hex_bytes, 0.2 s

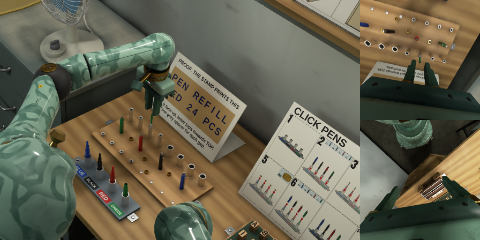R 79 915 511, 0 100 0, -21 0 98, 110. L 28 1026 1147, -1 100 0, -67 0 75, 22. Base. Camera 1159, 7 68 73, 99 -10 0

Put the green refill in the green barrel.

800800800800800800000800800800800800800CD5800800800
